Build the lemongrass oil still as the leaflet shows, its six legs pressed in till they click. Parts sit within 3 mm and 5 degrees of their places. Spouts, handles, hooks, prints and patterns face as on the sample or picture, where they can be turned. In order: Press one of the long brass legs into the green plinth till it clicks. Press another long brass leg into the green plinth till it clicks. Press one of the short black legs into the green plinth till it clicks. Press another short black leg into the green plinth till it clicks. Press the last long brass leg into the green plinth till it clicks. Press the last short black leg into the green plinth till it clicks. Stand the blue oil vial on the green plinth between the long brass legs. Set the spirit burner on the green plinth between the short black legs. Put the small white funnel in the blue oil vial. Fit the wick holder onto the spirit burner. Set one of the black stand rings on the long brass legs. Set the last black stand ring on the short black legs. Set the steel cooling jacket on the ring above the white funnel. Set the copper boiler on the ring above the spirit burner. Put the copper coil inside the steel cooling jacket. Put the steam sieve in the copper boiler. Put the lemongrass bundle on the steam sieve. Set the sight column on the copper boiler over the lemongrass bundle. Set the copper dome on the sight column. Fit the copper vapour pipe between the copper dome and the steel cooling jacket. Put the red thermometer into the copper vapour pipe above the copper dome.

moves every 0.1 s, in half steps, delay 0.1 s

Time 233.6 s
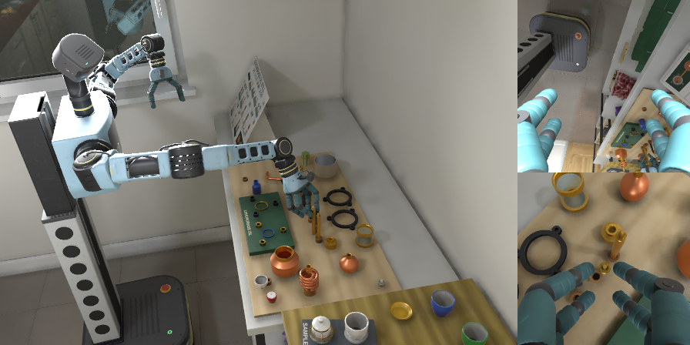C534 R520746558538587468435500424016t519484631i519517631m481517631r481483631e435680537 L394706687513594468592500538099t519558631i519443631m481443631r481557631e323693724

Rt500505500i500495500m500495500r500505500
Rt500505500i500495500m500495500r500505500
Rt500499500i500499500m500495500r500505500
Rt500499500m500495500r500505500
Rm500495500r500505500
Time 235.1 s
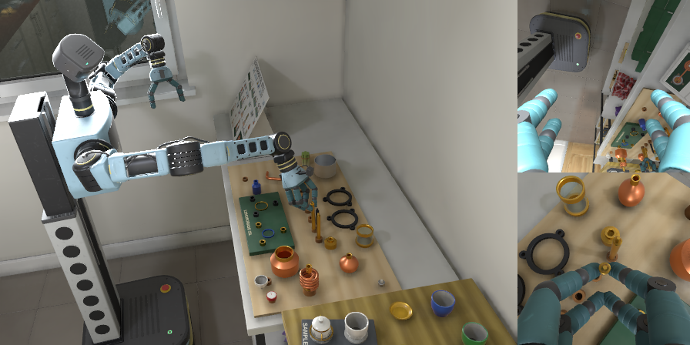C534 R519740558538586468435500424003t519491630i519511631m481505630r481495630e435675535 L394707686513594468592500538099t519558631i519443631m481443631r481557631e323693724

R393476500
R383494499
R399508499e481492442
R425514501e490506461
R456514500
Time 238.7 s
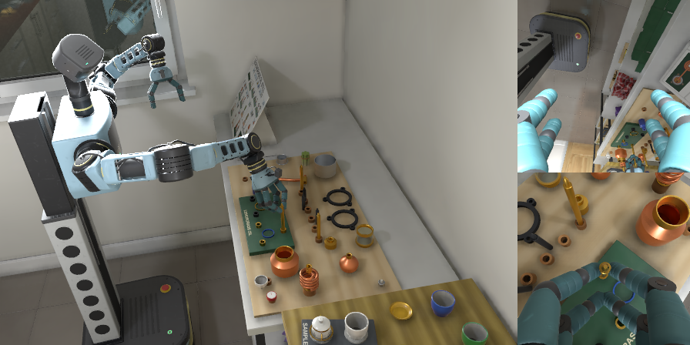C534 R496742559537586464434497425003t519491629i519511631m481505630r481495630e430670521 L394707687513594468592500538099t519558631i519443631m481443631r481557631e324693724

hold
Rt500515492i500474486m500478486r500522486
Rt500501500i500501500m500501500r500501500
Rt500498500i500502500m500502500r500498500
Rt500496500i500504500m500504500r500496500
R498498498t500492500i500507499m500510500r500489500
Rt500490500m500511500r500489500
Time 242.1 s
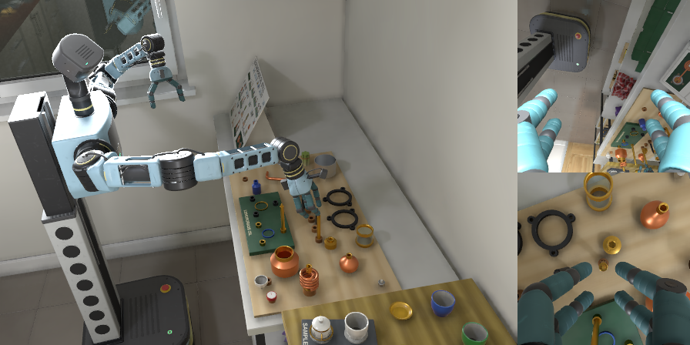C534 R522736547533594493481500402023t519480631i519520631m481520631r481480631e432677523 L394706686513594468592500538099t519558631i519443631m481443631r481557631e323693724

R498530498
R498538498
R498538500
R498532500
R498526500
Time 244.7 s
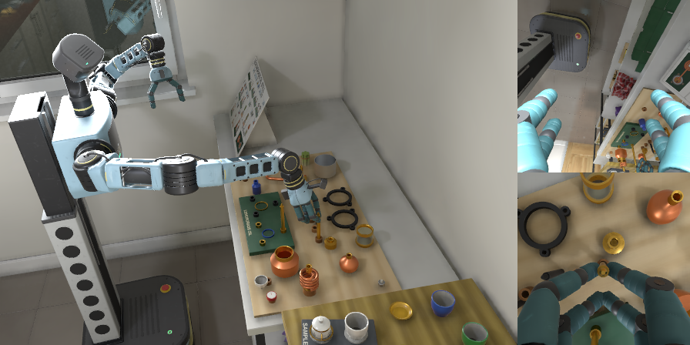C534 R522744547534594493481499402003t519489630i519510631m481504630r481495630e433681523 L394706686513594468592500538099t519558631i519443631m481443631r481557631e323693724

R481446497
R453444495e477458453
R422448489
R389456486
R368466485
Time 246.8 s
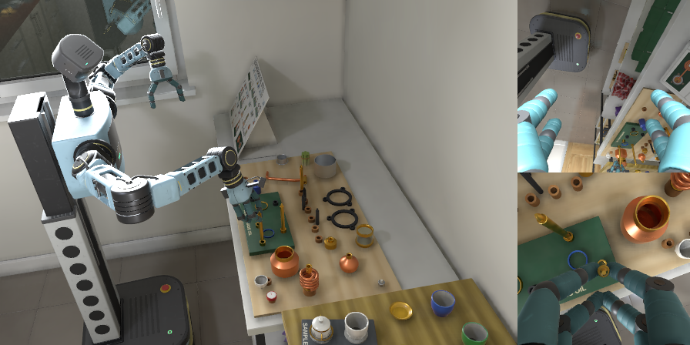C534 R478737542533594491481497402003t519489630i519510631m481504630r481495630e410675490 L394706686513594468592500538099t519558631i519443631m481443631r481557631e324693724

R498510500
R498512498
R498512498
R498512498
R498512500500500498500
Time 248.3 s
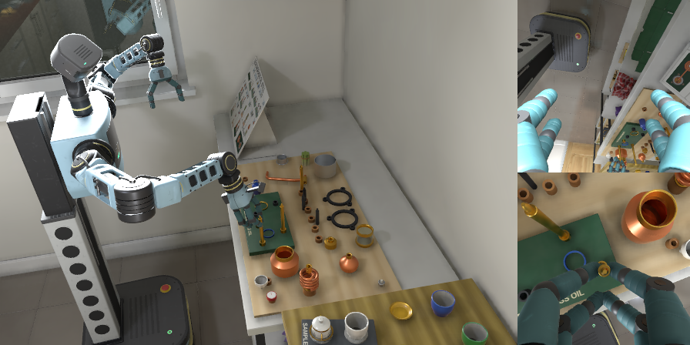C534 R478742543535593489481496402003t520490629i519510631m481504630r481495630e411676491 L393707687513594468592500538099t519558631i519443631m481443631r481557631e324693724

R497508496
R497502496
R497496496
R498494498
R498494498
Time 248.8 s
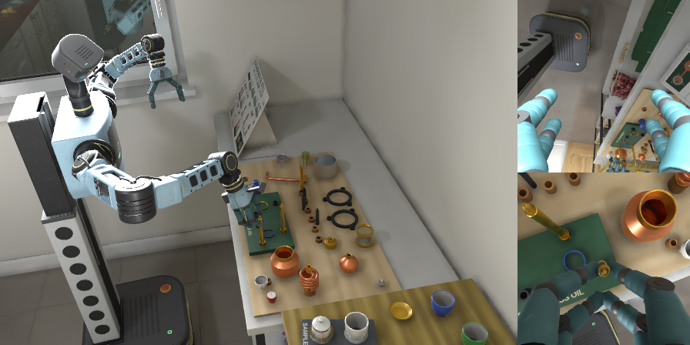C534 R478742543534593489481495402003t519490629i519510631m481504630r481495630e411676491 L394707687513594468592500538099t519558631i519443631m481443631r481557631e324693724

R498494498
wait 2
Rt500516492i500474485m500477485r500523485
Rt501500500i500501500m500501500r500501500
Rt500498500i500502500m500502500r500498500
Rt500496500i500504500m500503500r500496500
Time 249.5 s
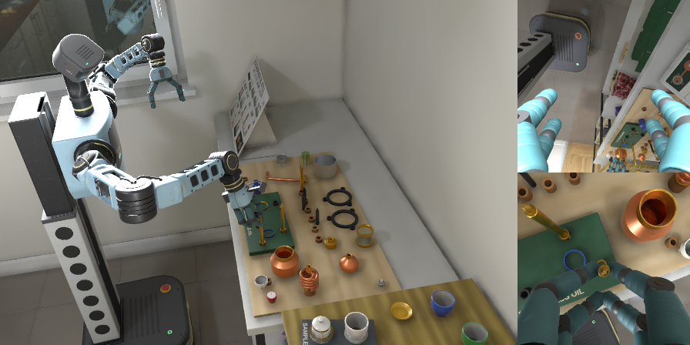C534 R478742543533594489481495402005t519489630i519511632m481505631r481494630e411676491 L394706686513594468592500538099t519558631i519443631m481443631r481557631e324693724

Rt499492500i500508499m500512500r500489500
Rt499490500m500512500r500489500
Rt499495501m500510500
Rt500500501i500502500
hold
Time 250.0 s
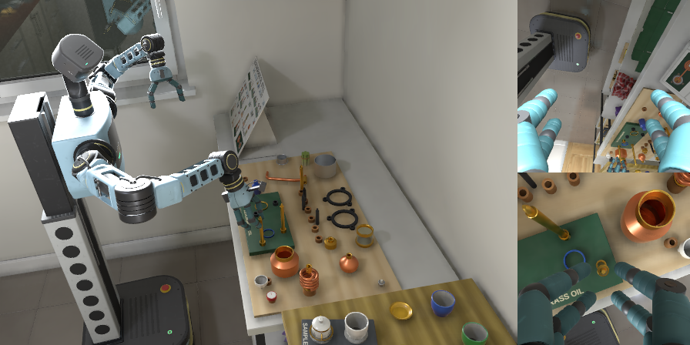C534 R478741542533594489481495402024t519479630i519519631m481517631r481483631e411675491 L394706686513594468592500538099t519558631i519443631m481443631r481557631e324693724

hold
R498492498m500501500
R498476498
R500458502500498500500r500499500
R505440507500494500500
R520434523500486500500
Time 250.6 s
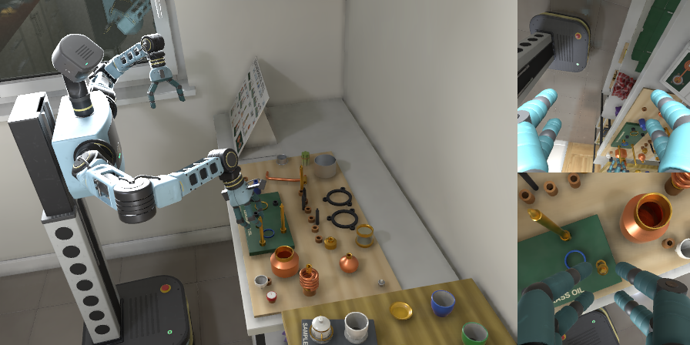C534 R478738542533594489481495402023t519481631i519520631m481520631r481481631e411675490 L394706686513594468592500538099t519558631i519443631m481443631r481557631e324693724

R539442547502476500500
R559462572502466500500e549468557
R576486592502458500500e562474576
R588506602504454499500e567486587
R591524608504452499500e569500597
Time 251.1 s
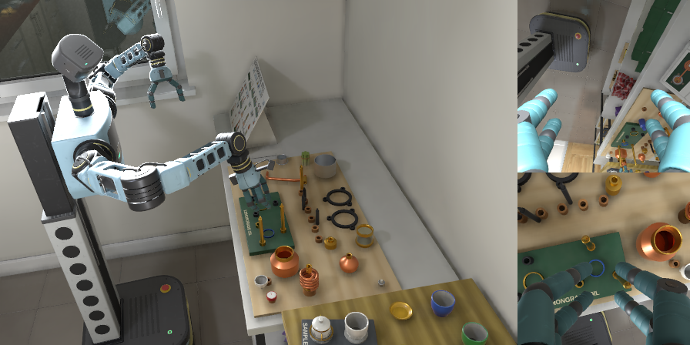C534 R486729552534594495498496400023t519481631i519520631m481520631r481480631e417670498 L394706686513594469592500538099t519558631i519443631m481443631r481557631e324693724

R591538608504450499500
R588550606504450497500
R583558599506450497500
R576568590506454497500
R561568572504460497500
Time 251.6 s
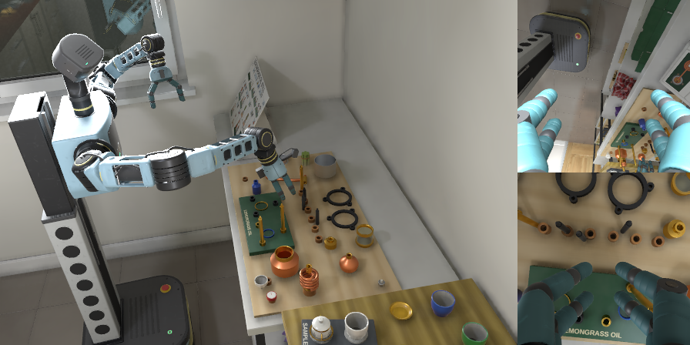C534 R504736574532594508531498405023t519481631i519520631m481520631r481480631e430673518 L394706686513594469592500538099t519558631i519443631m481443631r481557631e324693724

R542562548504472497500
R522546527502482498500
hold
hold
R500504498
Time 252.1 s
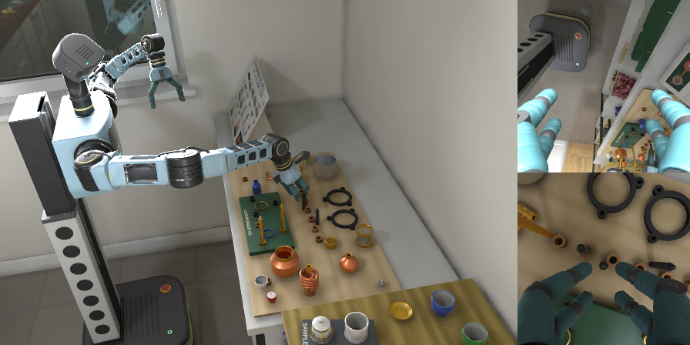C534 R513747584530594516548499413023t519481631i519520631m481520631r481480631e435682531 L394707687513594468592500538099t519558631i519443631m481443631r481557631e323693724

hold
hold
hold
R498508498
R498516498
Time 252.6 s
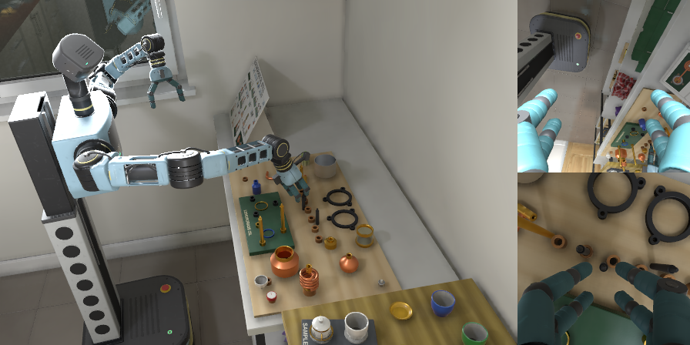C534 R513748584530594516549499413023t519481631i519520631m481520631r481480631e435682531 L394707687513594468592500538099t519558631i519443631m481443631r481557631e323693724

R498530498
R498538498
R498536498502500500500
R499530496
R497524496
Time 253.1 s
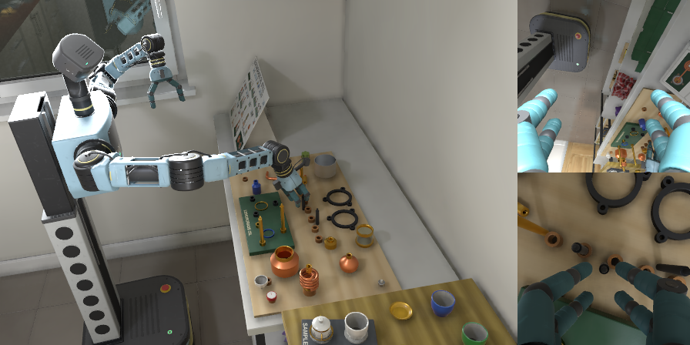C534 R513753584530594516549499413023t519481631i519520631m481520631r481480631e435685532 L394707687513594468592500538099t519558631i519443631m481443631r481557631e323693724

R498518498
R498510498
hold
hold
R498500498
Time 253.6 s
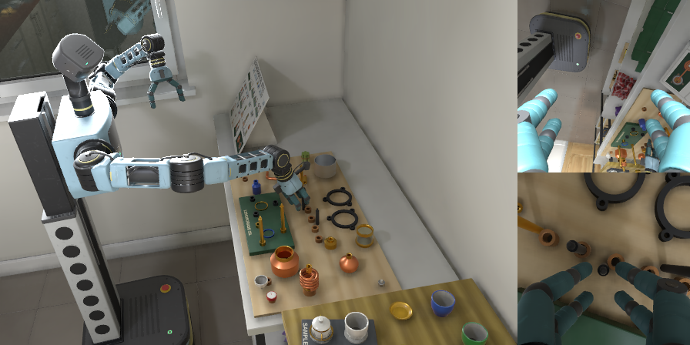C534 R513757584530594517549500413023t519481631i519520631m481520631r481480631e435687532 L394706687513594468592500538099t519558631i519443631m481443631r481557631e323693724

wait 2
Rt500505500i500495500m500495500r500504500
hold
Rt500505500i500495500m500495500
Rt500505500i500495500m500495500r500504500
Rt500505500i500495500m500495500r500504500
Rt500505500i500495500m500495500r500504500
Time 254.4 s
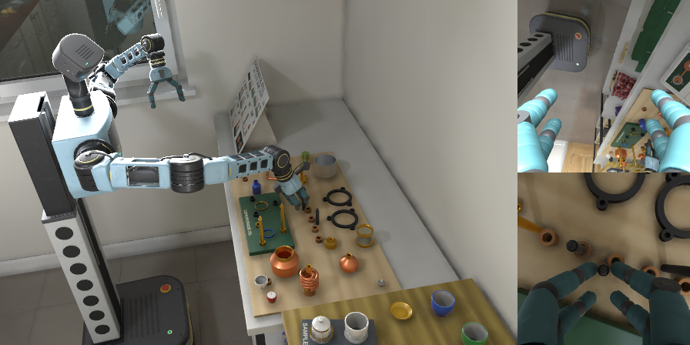C534 R513757584530594517549500413011t519487631i519515631m481514631r481484631e435687532 L394706687513594468592500538099t519558631i519443631m481443631r481557631e323693724

Rt499500500i500500499m500495500r500504500
Rt500499499i500500499m500495500r500504500
Rm500495500r500504500
Rm500496500r500504501
Rm500497500r500504500
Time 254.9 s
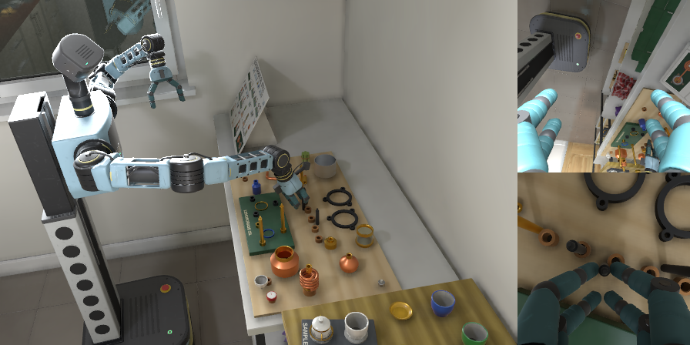C534 R513757584530594517549500413010t519488631i519514631m481507631r481490631e435687532 L394707687513594468592500538099t519558631i519443631m481443631r481557631e323693724

Rt500499500r500505500
Rt500506498i500491496m500490495r500509495
Rt500518491i500473485m500473482r500526483
Rt500528483i500461472m500461467r500538468
Rt500528481i500459468m500459462r500540464
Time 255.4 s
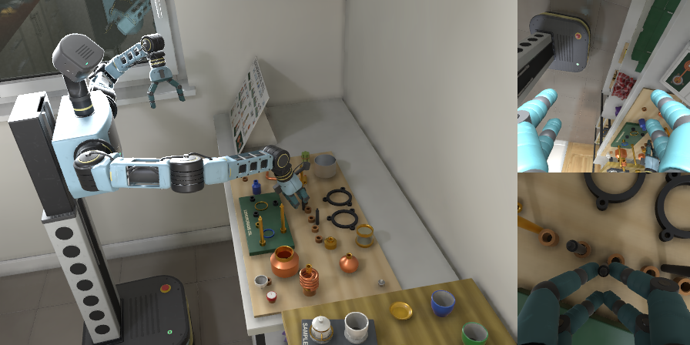C534 R513757584530594517549500413005t519489630i519511630m481505631r481494630e435687532 L394706687513594468592500538099t519558631i519443631m481443631r481557631e323693724

R498490498t500527482m500460463r500539465
R498476498t500525485i500462472m500462467r500537469
R494460499t500519490i500468480m500468476r500531478
R488448500t500514494i500475487m500475484r500524485
R466446503t500511496i500479490m500479488r500520489
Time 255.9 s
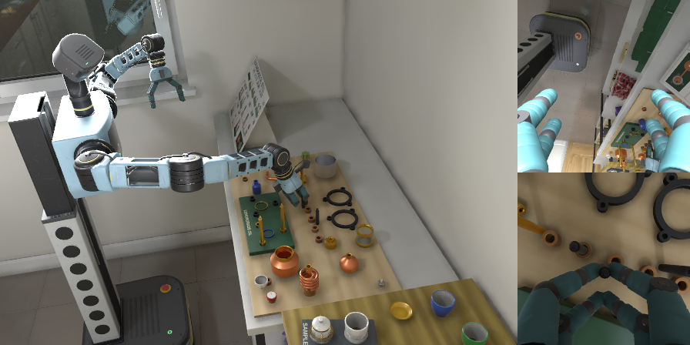C534 R513754584530594517549500413004t519491629i519511630m481504630r481495630e435685532 L394707687513594468592500538099t519558631i519443631m481443631r481557631e323693724

R435454510m500479487
R407468516
R388484519t500516492i500475486m500474483r500525484e480462444
R391500518t500519490i500471482m500470479r500529480e481470454
R413512515t500522488i500468479m500467475r500532477
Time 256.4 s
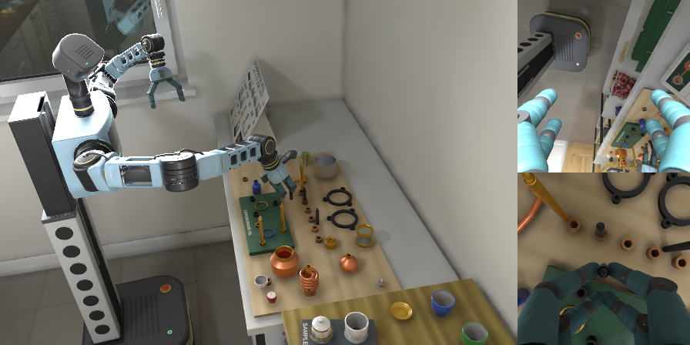C534 R501746586531594517549499413005t519489630i519511630m481504631r481494630e432678522 L394707686513594468592500538099t519558631i519443631m481443631r481557631e323693724

R441514509t500524486i500464474m500464470r500535472
Rt500526484i500461470m500461466r500538468
R484506500i500462471m500462467
Rt500520489i500468479m500468476r500531477
R496500499t500514493i500476486m500475483r500524484
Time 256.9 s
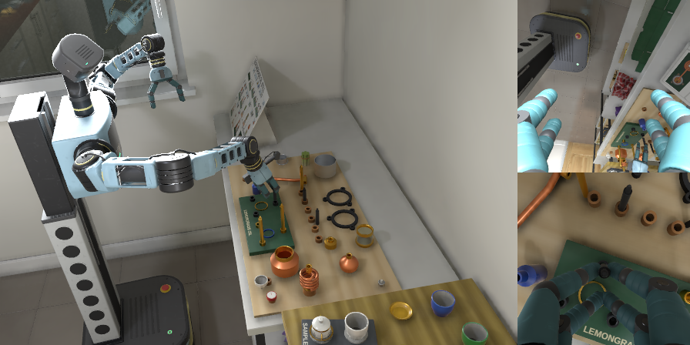C534 R490748588531594517549500413004t519490629i519511630m481504630r481494630e431676518 L394707687513594468592500538099t519558631i519443631m481443631r481557631e324693724

Rt500511495i500480489m500479487r500520488
hold
R500500500t500512495
R500502502498500498500
R500504502
R500506500
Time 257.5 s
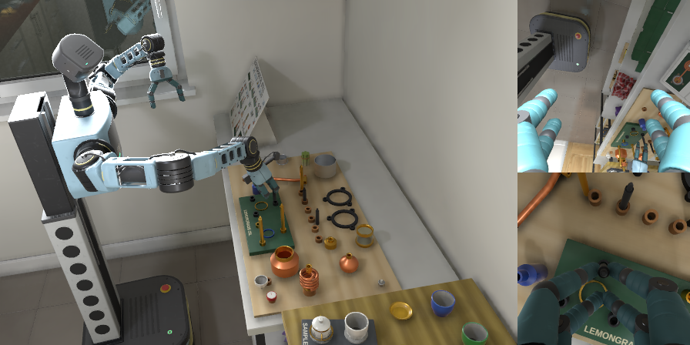C534 R489749589530594517549500413005t519489630i519511630m481504630r481494630e431676519 L394706686513594468592500538099t519558631i519443631m481443631r481557631e324693724

R500508498
R500510498
R498512498
R498514498
R498514498
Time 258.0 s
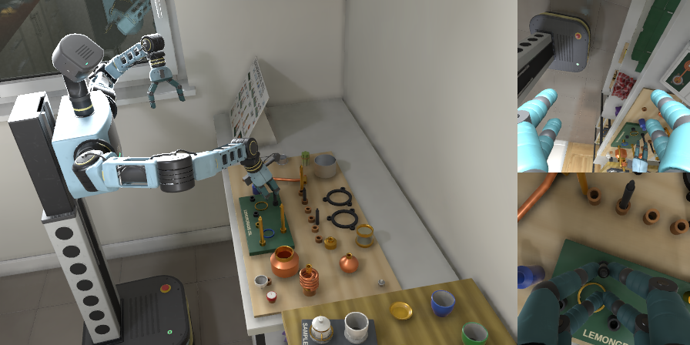C534 R490751589531594516549499413005t519489630i519511630m481504630r481494630e431677519 L394706686513594468592500538099t519558631i519443631m481443631r481557631e324693724

R498514498
R498514498
R498514498
R498514500
R498518498t500514493i500478488m500477485r500523486
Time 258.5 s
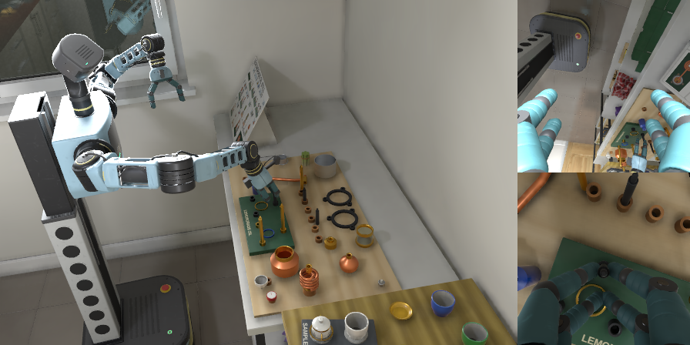C534 R489753589531594516549499413005t519489630i519511630m481504630r481494630e431678520 L394706687513594468592500538099t519558631i519443631m481443631r481557631e324693724

R498520498498500500500t500517491i500473484m500473481r500527482
R498524498t500519490i500469480m500469477r500531478
R498524498t500521488i500466476m500466472r500534474
Rt499524486i500462472m500463468r500537470
R497518496t499526483i500460468m500460463r500539465
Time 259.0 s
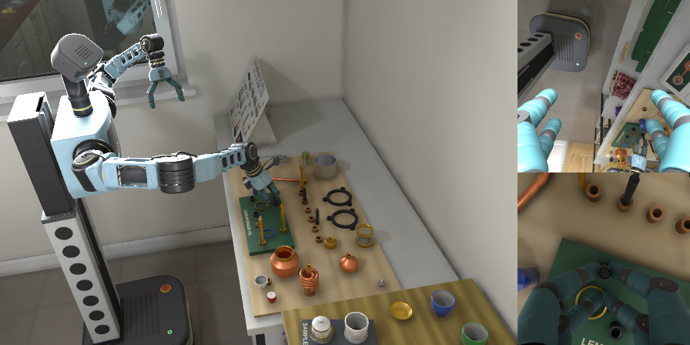C534 R490754589532593516549498413003t519491628i519511630m481504630r481494630e432678520 L393706687513594468592500538099t519558631i519443631m481443631r481557631e324693724

R497510496t499526484
R497504496
R497496494
R497494496
R497492496
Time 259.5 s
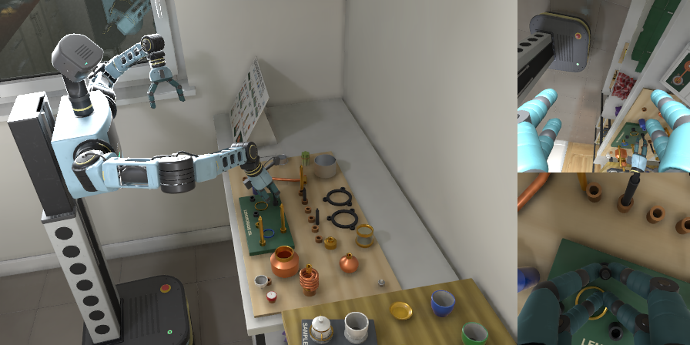C534 R490754589532594515549498413003t518492628i519511630m481503630r481494630e432678520 L394707687513594468592500538099t519558631i519443631m481443631r481557631e324693724

R495492497
R495492497
hold
hold
Rt500514493i500477487m500477485r500523486
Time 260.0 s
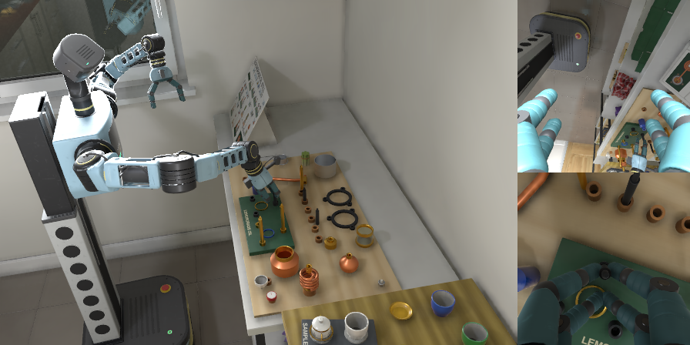C534 R490754589531594515549498413003t518491628i519511630m481503630r481494630e432678520 L394707687513594468592500538099t519558631i519443631m481443631r481557631e323693724

Rt500500499i500500499m500501500r500501500
Rt500498500i500502500m500502500r500498500
R497494496t500496500i500503500m500503500r500496500
Rt500492501i500507500m500511500r500490500
Rt500490501i500508500m500512500r500490500
Rt500495501i500504500m500510500r500491500
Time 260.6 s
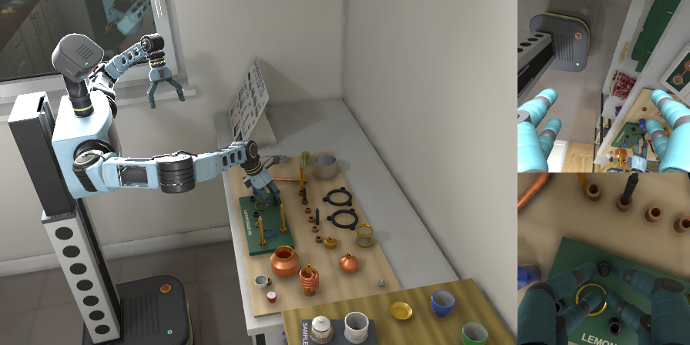C534 R489753589531594515549498413013t518486629i519516630m481509631r481489630e432678520 L394706686513594468592500538099t519558631i519443631m481443631r481557631e324693724

Rt500499501i500501501m500506500
hold
Rt500500501
R498490498r500499501
R498476498
R500452498
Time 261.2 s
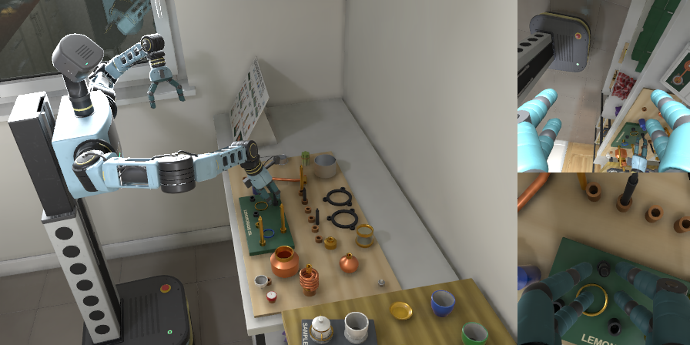C534 R489753589531594515549498413023t518480631i519520631m481520631r481480631e432678520 L394706686513594468592500538099t519558631i519443631m481443631r481557631e324693724

R502426500502500498500
R510416501503500495500
R527422502505500493500
R553452506507500491500e505490518
R583488512508500489500e514506538
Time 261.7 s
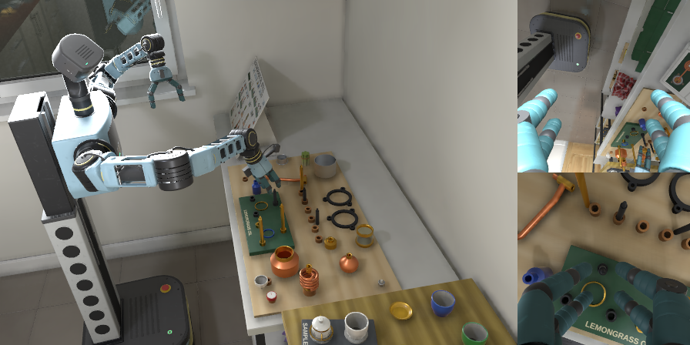C534 R491740589533593516549498413023t518480631i519520631m481520631r481480631e430673518 L394706686513594468592500538099t519558631i519443631m481443631r481557631e324693724

R600522518512500486500e522528551
R604546519512500484500
R591556515512500484500
R568554510508500487500
R541542504
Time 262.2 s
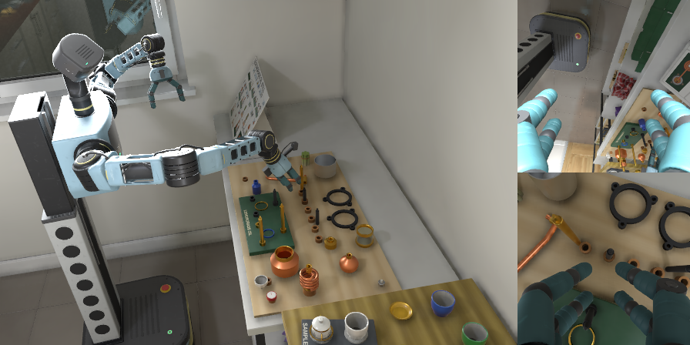C534 R509743593540589523549500413023t518480631i519520631m481520631r481480631e434678527 L394707687513594468592500538099t519558631i519443631m481443631r481557631e323693724

R520524501503500493500
hold
hold
hold
hold
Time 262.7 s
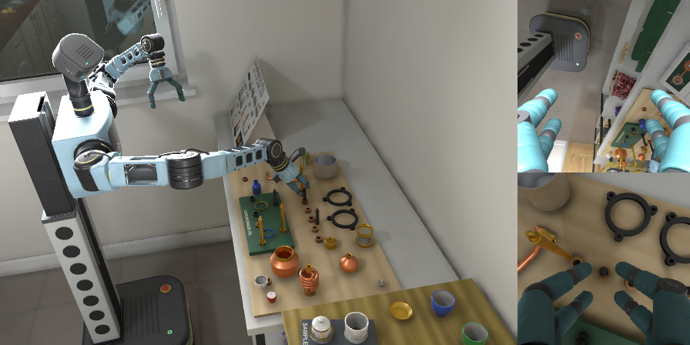C534 R515748593543587525549500413023t518480631i519520631m481520631r481480631e435683531 L394706687513594468592500538099t519558631i519443631m481443631r481557631e323693724

R498508498
R496518499
R496530499
R496536499
R498534498
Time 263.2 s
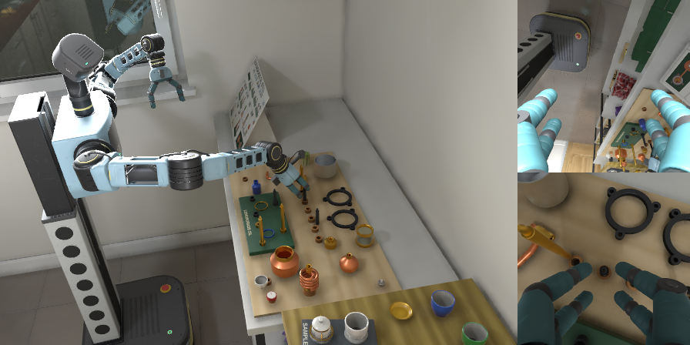C534 R515752594543587525549500413023t518480631i519520631m481520631r481480631e435684531 L394706687513594468592500538099t519558631i519443631m481443631r481557631e323693724

R499530496
R497524496
R498518498
hold
R498506498
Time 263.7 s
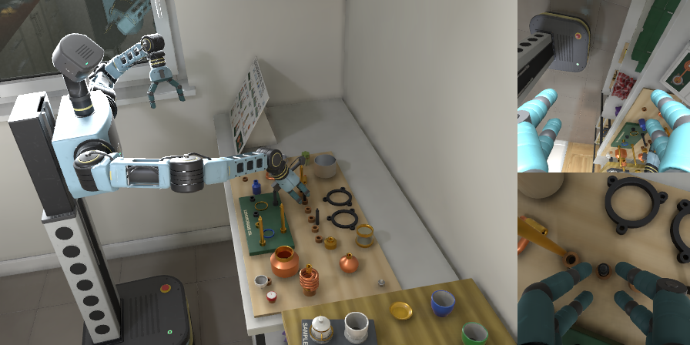C534 R515757593543587525549500413023t518480631i519520631m481520631r481480631e435687532 L394706687513594468592500538099t519558631i519443631m481443631r481557631e323693724

hold
hold
hold
Rt500505500i500495500m500495500r500506500
hold
Rt500505500i500495500m500495500r500506500
